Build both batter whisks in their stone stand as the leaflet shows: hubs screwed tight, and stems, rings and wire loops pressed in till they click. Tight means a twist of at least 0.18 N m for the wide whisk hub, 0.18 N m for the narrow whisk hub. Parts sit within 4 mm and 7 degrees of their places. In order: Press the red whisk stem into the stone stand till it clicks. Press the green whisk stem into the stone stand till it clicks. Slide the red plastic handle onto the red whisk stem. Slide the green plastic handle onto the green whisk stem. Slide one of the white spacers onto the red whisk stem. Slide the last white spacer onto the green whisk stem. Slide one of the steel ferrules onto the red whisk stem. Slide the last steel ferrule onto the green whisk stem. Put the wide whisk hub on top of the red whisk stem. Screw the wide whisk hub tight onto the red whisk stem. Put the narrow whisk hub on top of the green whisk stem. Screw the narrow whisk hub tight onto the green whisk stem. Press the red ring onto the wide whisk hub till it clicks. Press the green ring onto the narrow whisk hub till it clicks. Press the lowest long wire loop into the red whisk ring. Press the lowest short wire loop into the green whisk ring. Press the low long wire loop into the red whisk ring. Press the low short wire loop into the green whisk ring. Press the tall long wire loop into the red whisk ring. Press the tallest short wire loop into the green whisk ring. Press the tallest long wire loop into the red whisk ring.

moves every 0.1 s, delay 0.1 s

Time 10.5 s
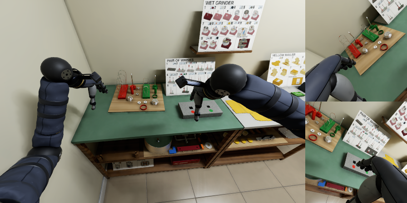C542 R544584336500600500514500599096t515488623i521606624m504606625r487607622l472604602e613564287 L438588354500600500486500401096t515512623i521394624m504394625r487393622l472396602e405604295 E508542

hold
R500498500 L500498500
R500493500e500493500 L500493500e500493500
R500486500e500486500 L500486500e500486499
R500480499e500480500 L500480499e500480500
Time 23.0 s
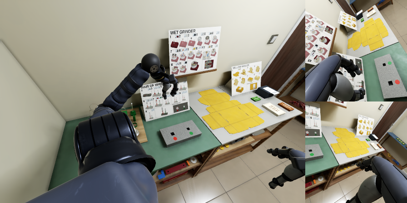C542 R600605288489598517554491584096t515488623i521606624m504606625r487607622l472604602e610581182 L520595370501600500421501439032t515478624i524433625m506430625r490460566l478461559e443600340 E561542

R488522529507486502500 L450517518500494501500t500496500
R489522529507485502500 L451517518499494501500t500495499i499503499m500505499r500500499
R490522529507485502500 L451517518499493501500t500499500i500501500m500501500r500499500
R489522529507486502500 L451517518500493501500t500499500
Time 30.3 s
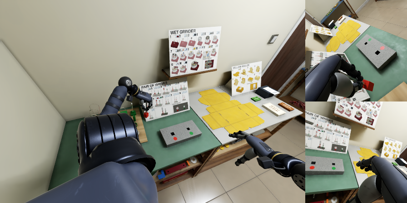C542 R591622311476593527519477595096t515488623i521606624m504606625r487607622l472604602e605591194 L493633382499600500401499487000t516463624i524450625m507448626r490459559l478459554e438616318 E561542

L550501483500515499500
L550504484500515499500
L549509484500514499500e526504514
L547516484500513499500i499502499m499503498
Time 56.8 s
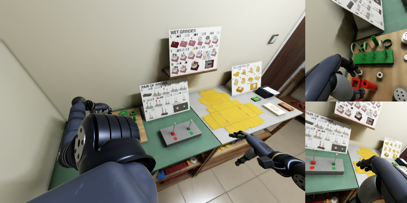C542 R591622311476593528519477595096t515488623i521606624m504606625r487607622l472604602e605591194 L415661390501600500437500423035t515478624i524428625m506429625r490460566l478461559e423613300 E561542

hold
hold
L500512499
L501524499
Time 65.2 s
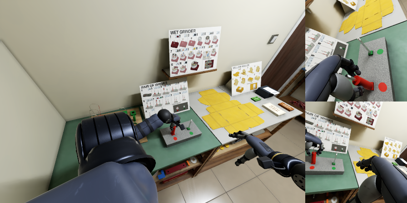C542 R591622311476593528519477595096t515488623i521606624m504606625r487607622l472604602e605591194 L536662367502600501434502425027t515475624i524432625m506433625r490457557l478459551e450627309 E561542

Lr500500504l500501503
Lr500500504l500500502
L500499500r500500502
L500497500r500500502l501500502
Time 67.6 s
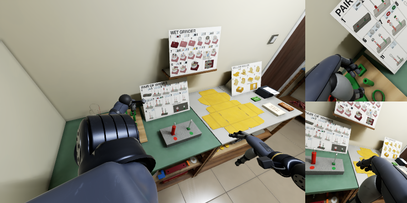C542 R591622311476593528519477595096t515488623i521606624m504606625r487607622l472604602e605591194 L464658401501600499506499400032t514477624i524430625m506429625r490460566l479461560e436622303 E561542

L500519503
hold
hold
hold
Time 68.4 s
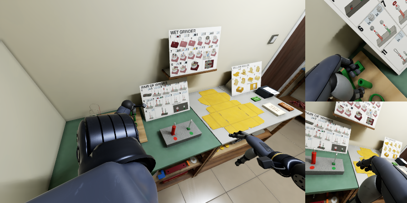C542 R591622311476593528519477595096t515488623i521606624m504606625r487607622l472604602e605591194 L463672404500600500510500400032t514477624i524430625m506429625r490460566l479461560e440624303 E561542

L501509499
L500503499
hold
hold
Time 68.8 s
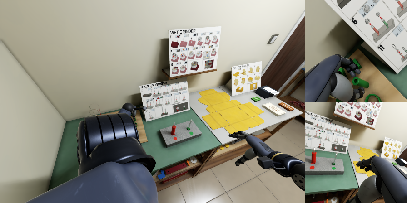C542 R591622311476593528519477595096t515488623i521606624m504606625r487607622l472604602e605591194 L463676404500600500509500400032t514477624i524430625m506429625r490460566l479461560e442625303 E561542

Lt501497500i500503500m500504500
Lt501496500
Li500504500m500504500
Lt500497500i500503500m500505500
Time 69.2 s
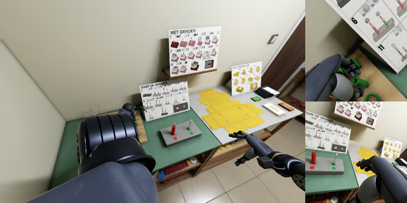C542 R591622311476593528519477595096t515488623i521606624m504606625r487607622l472604602e605591194 L463677404500600500509500400026t515474624i524432625m506433625r490460566l479461560e442625303 E561542

Lt500497500i500504500
Lt500497500m500505500
Lt500497500i500504500m500505500
Lt500497500i500504500m500505500
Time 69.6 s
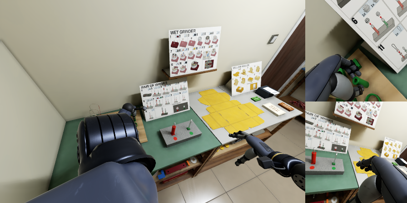C542 R591622311476593528519477595096t515488623i521606624m504606625r487607622l472604602e605591194 L463677404500600500509500400019t515471624i524436625m506438625r490460566l479461560e442625303 E561542

Lt500497500m500505500
Lt500501500i500504500m501500500
Li500504500
Li500504500
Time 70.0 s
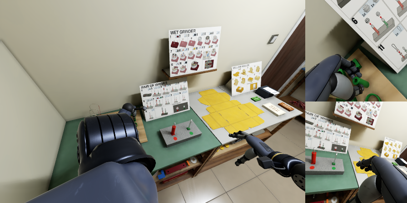C542 R591622311476593528519477595096t515488623i521606624m504606625r487607622l472604602e605591194 L463677404500600500509500400015t515471624i524441625m506440626r490460566l479461560e442625303 E561542

Lt500496499i499500500m500502499
Lt500490498i499501499m499505498r500500498l500500498
L500498500r500500497l501500497
L500488500t500491498i499503499
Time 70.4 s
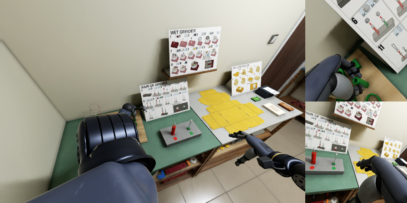C542 R591622311476593528519477595096t515488623i521606624m504606625r487607622l472604602e605591194 L463677404500600500509500400013t516469624i523441625m506441625r490460565l478461559e442625303 E561542

L500477499t500491498i499504499m500506498r500500497l501499497
L503467493r500500497
L507461486500501500500l500500498e487495495
L516463477500503500500t500491497i500505498r500500497l500500498
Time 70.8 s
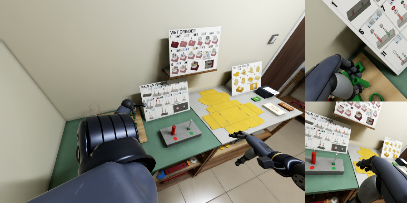C542 R591622310476593527519477595096t515488623i521606624m504606625r487607622l472604602e605591194 L464665402500600500509500400012t516468624i523442625m506441625r490460561l479460555e440624302 E561542

L526468471500504500500t500489497m500507497l500500498
L535474472499505500500t500488496i499506498r500499497l500499498
L541477477499506500500t500487496m499508497l500499498
L545479482499506500500r500499498l500499498
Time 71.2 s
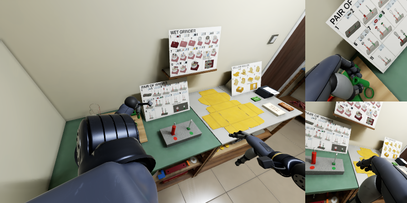C542 R591622311476593528519477595096t515488623i521606624m504606625r487607622l472604602e605591195 L477652391500600501503501400011t516468624i524442625m507441625r490459558l479459553e437624299 E561542

L547481486500506499500
L549482489500506499500r499499499l500499499
L550483492499506500500
L551483494499506500500
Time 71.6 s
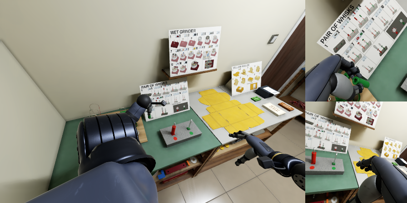C542 R591622311476593528519477595096t515488623i521606624m504606625r487607622l472604602e605590195 L497644385500600501494501400011t516468624i523442625m506442625r490458557l478458551e444626304 E561542

L551484496500507500500r500499499
L551485496500507500500
L550485497500506500500e531496526
L551485497500506499500
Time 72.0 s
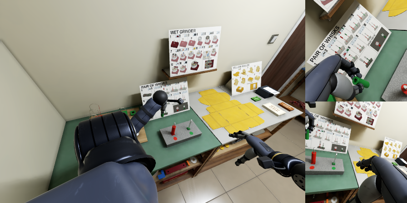C542 R591622311476593527519477595096t515488623i521606624m504606625r487607622l472604602e605590194 L520637383500600500484500401011t516468624i523442625m506442625r490458556l478458551e457627315 E561542

L551486497500506499500
L552487497500506500500
L552488496500506500500
L552490495500506499500t499488496r500499500
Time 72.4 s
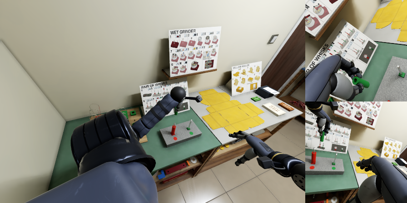C542 R591622311476593527519477595096t515488623i521606624m504606625r487607622l472604602e605591194 L542631382499600500476500403011t516468624i523442625m506442625r490458556l478458551e473624324 E561542

L551495494500505499500
L546506493500504499500
L537517493500504499500
L521524495
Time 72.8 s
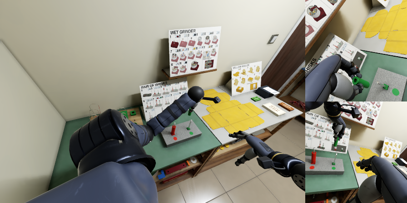C542 R591622311476593528519477595096t515488623i521606624m504606625r487607622l472604602e605591195 L563632379500600500469500405011t515468624i523442625m506441626r490457556l478458551e490622327 E561542

L507524498
L499515500
L498505500500500500500t498492498i500503499m500506497
hold
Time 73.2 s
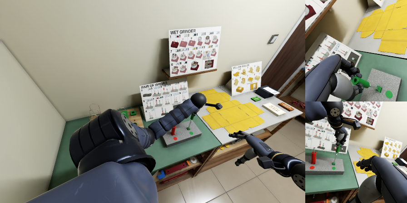C542 R591622311476593528519477595096t515488623i521606624m504606625r487607622l472604602e605591194 L567640378500600500467500405011t515468624i523442625m506441626r490457556l478458551e492623324 E561542

hold
L502502498502500501500i499502499
L503504498504500501500
L502505498
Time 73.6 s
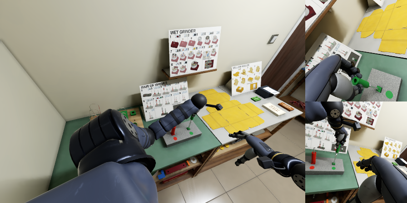C542 R591622311476593528519477595096t515488623i521606624m504606625r487607622l472604602e605591194 L567640378499600502467502405012t514469624i523443625m506441625r490457556l478458551e491623324 E561542

L501506499
L500506500
L499507500
L499511500
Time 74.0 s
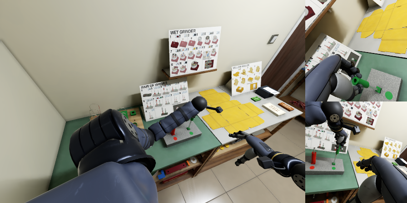C542 R591622311476593528519477595096t515488623i521606624m504606625r487607622l472604602e605591195 L568642378499600504467503406012t514469624i523443624m506442625r490457556l478458551e491624323 E561542

L500518499t501490497i500503499
L500528500t502488497i499504499m500506498
L499536500t503487497i499506499
L499540499t503488497i498507498m500506498e492505494
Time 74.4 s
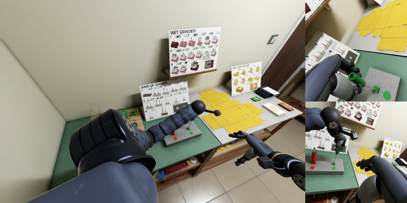C542 R591622311476593528519477595096t515488623i521606624m504606625r487607622l472604602e605591195 L568650378500600504467504406011t513467624i524441625m506443625r490457556l478458551e490625322 E561542

L500537499
L501528500500500500500
L501518499
L501510499
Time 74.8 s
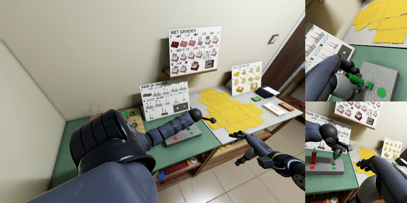C542 R591622310476593527519477595096t515488623i521606624m504606625r487607622l472604602e605591194 L568664378499600503468503405011t514468624i523442625m506443625r490457556l478458551e488627319 E561542

L501507499
hold
hold
hold
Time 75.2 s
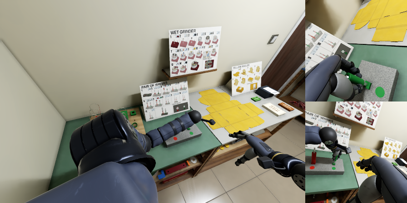C542 R591622310476593527519477595096t515488623i521606624m504606625r487607622l472604602e605591194 L568667378499600503468503405011t513468624i523442625m506443625r490457556l478458551e488628318 E561542

hold
Lt502494498i500503499m500503498
Lt500501500i500501500m500501500
Lt500502500i500498500m500499500
Lt500502500i500497500m500497500
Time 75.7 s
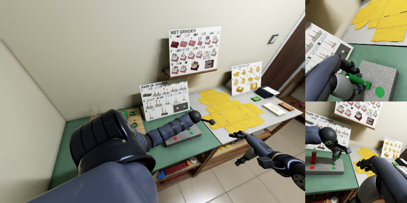C542 R591622311476593527519477595096t515488623i521606624m504606625r487607622l472604602e605591194 L568667378499600503468503405013t513469624i524442625m506442625r490457556l478458551e487628318 E561542

Lt500503500i500496500m500496500
Lt501507500i500492500m500491500r500501502l500501501
Lt501506500i500492500m500490500r500500504l501502505
Lt501503500m501494500r500501504l500501503
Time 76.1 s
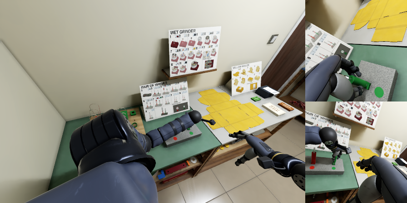C542 R591622311476593528519477595096t515488623i521606624m504606625r487607622l472604602e605591195 L568667378499600503467503405024t513474624i524436625m506435625r490457557l478458552e487628318 E561542

Lt501500500l501502505
Lt501499500r500503504l500501504
Lr500502504
Lr500501504
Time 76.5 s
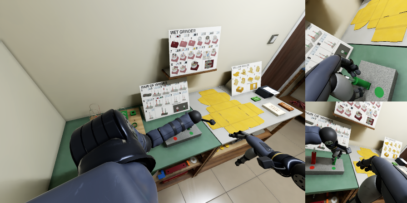C542 R591622311476593528519477595096t515488623i521606624m504606625r487607622l472604602e605591194 L568667378499600503467503405030t515476624i524431625m507431625r490459562l478461558e488628318 E561542

L500493500r500500502l501500501
L500482500r500500502l501500501
L500473500
L500468500
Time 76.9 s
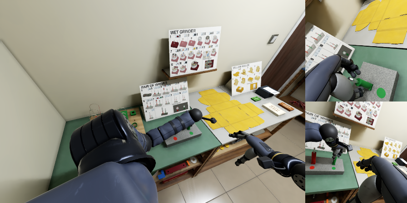C542 R591622311476593528519477595096t515488623i521606624m504606625r487607622l472604602e605591194 L568661378499600503468503405029t515475624i524431625m507431625r490460565l479461559e488627318 E561542

L499474500
L499487500
L500497500
hold
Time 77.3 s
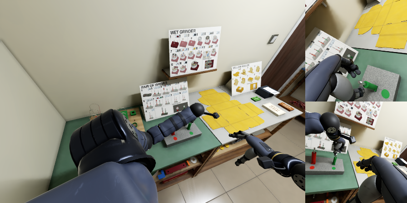C542 R591622311476593528519477595096t515488623i521606624m504606625r487607622l472604602e605591195 L568653378499600503468503405029t515475624i524431625m507431625r490460566l479461559e489626321 E561542

hold
Lt500501501i500498501m500501500
Lt500508502i499489503m499509494
Lt500521502i496476502m498522477
Lt500531499i494470499m499523462
Lt501528497i493475496m498514462
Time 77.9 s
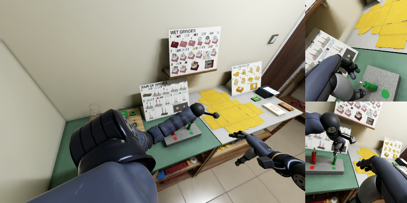C542 R591622311476593528519477595096t515488623i521606624m504606625r487607622l472604602e605591195 L568653378499600503467503405038t515484626i523420628m507442617r490460566l479461559e489626321 E561542

Lm500505472
Lt500508498i498494498m501501490
Lt500503499i499498499m501501494
Lm501500497
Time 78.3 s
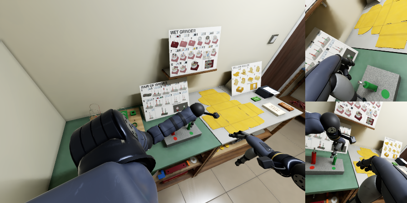C542 R591622311476593528519477595096t515488623i521606624m504606625r487607622l472604602e605591194 L568653378499600503468503405071t515511623i516395624m505456577r490460566l479461559e489626321 E561542

L496494500500499500500t500491501i499508501
L489484499500496500500t500489501i499512501
L477481498500492500500t500486500i500511500
L462486497500489500500t500488495i500506499
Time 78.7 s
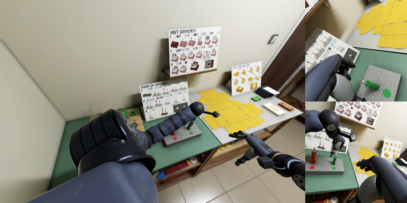C542 R591622311476593527519477595096t515488623i521606624m504606625r487607622l472604602e605591194 L566650378499600503470503405060t515505624i515404626m506456574r490460566l479461559e488626321 E561542

L451494497499486500500t500487488i500508489
L447500497499484500500t500488484i500512483e468506490
L448505496499483500500t501490487i501511484
L450509496500483501500i501509491
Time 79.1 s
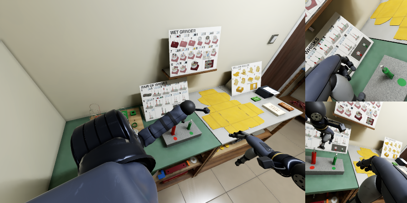C542 R591622311476593528519477595096t515488623i521606624m504606625r487607622l472604602e605591195 L546646376499600502490502401036t516488614i515418617m506456574r490460566l479461559e477629317 E561542

L451510496500482501500i500503497
L452511496499482500500t500496499i500504499
L454511497499482500500i500502499
L454511497499482500500i500502500e480502483
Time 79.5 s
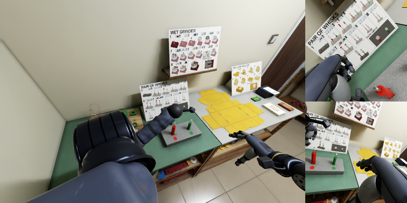C542 R591622311476593528519477595096t515488623i521606624m504606625r487607622l472604602e605591195 L525650375499600502516502401026t516482607i516426608m506456574r490460566l479461559e465631309 E561542

L455511497500482500500i500502500e481501483
L456510497500482501500t500497499i500505499m500500497r500500498l500500498e484501481
L456510496500482500500t500501500i500501500m500501500r499500500l500501500e486500481
L456510496500482500500t500501500i500499500m500500501r500500501l500500501
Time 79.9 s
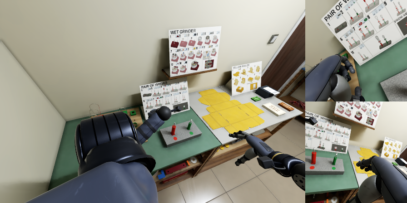C542 R591622311476593528519477595096t515488623i521606624m504606625r487607622l472604602e605590194 L505655373499600501542501409021t516478606i517429607m506456574r490460566l479461559e457632300 E561542

L455511497500483500500t500501501r500500501l500500501
L454511497499483500500
L453512496499482500500
L452514496500482500500e489498484
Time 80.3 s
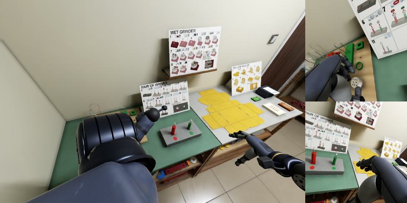C542 R591622311476593528519477595096t515488623i521606624m504606625r487607622l472604602e605591195 L485659372500600500565500424022t516479607i517428607m506456575r490460566l479461560e451632292 E561542

L452517496500483501500e488497485
L452519497500484501500e491497486
L455524497500485500500e486494489
L459529496500486500500e475489497
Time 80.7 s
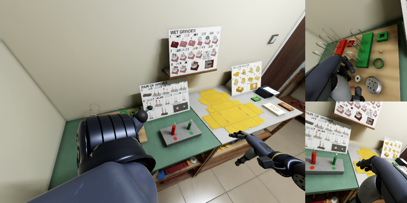C542 R591622311476593528519477595096t515488623i521606624m504606625r487607622l472604602e605591195 L464667370500600500582500443021t516479607i517428607m506456575r490460566l479461560e447631285 E561542

L469531498500489500500e478490502
L483532499500493500500e493497501
L494524499501496500500e502501500
L500511499
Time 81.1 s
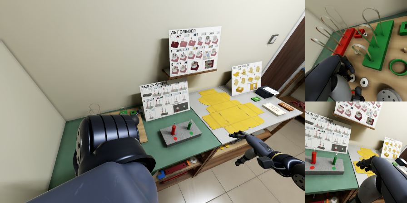C542 R591622311476593528519477595096t515488623i521606624m504606625r487607622l472604602e606591194 L450680369501600500591499458021t516479607i517428607m506456575r490460566l479461560e440627284 E561542

hold
L500499500
hold
hold
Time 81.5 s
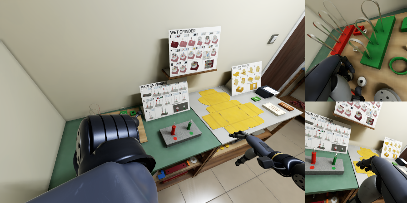C542 R591622311476593528519477595096t515488623i521606624m504606625r487607622l472604602e605590195 L450683369501600500591500459021t516479607i517428607m506456575r490460566l479461560e440628284 E561542

L500510501
L500520501
L500520500
L500515500
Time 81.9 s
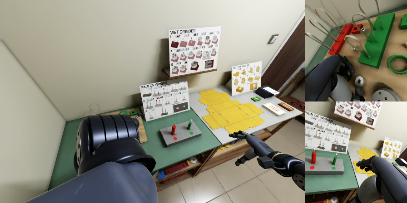C542 R591622311476593528519477595096t515488623i521606624m504606625r487607622l472604602e605591195 L450687369500600500591500459021t516479607i517428607m506456575r490460566l479461560e442628284 E561542

L500508500
hold
Li500499501
Lt501500500
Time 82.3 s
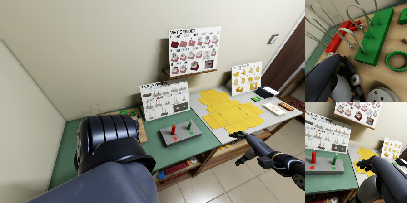C542 R591622311476593528519477595096t515488623i521606624m504606625r487607622l472604602e605591195 L450691370500600501591500459021t516479607i517428607m506456575r490460566l479461560e443629285 E561542

Lt501496500i500503501
Lt501495500i500504501
hold
L501502499499500500500t500497500i500505501
hold
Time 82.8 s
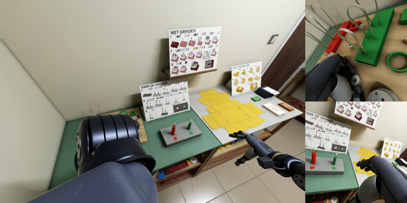C542 R591622311476593528519477595096t515488623i521606624m504606625r487607622l472604602e605591195 L450691370500600501591500459016t517474607i517430607m506456575r490460566l479461560e443629285 E561542

Li500505500
Lt501498500i501505500
Li501505500
Lt500497500i500505500
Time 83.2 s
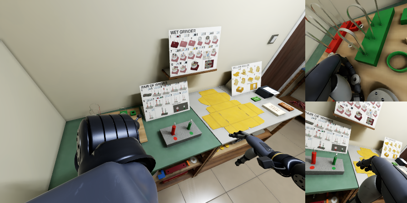C542 R591622311476593528519477595096t515488623i521606624m504606625r487607622l472604602e605591195 L450691370500600500591500459012t517472607i517434608m506456575r490460566l479461560e443629285 E561542

Lt500501500i500501500
Lt500499499i500502499m500500498r500500499l500500499
Lt500498498i501503498m500500497r500500497l501500497
L501501500t500497499i501504499m500500497
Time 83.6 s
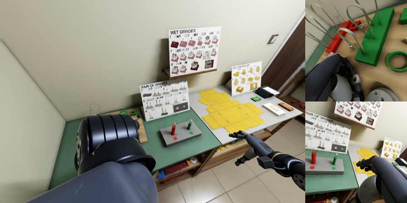C542 R591622311476593528519477595096t515488623i521606624m504606625r487607622l472604602e605591195 L450691370500600500591500459011t517472606i518435607m506456574r490460565l478461559e443629285 E561542

L501496500t500497499m500500497r500500497
L502489500500501500500m500500497r500500497l500500498
L505481500500504500500t500497499i500504499m500500497l500500498
L510475499500506500500m500500497r500500497l500500498
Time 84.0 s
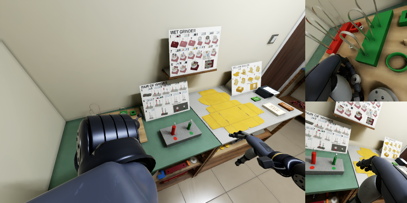C542 R591622311476593527519477595096t515488623i521606624m504606625r487607622l472604602e605590194 L450688369500600500591500458010t517471606i518436607m506456570r490460562l479461556e442629284 E561542

L520469499500510500500m500500497l501499498e491495501
L531466499500513500500e492496505
L537466499500516500500m500500497r500499498l500499498
L541469499500518500500
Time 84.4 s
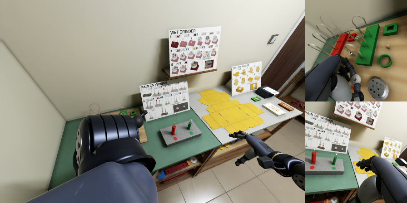C542 R591622311476593528519477595096t515488623i521606624m504606625r487607622l472604602e605590195 L461674369500600500582500443010t517471606i518436608m506456566r490460559l479460554e439627285 E561542

L542472499500518500500
L541475499499518500500r499498499l500499499
L540476499499518499500e501498519
L540478499500518499500
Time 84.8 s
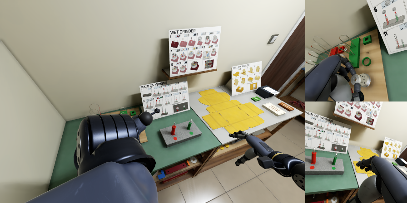C542 R591622311476593528519477595096t515488623i521606624m504606625r487607622l472604602e605590195 L479662369500600500564500423010t517471606i518436608m506456564r490458557l478459552e440627290 E561542

L540479499500519500500
L541479499500519500500
L541479499500518499500
L542479499500518499500e513498526
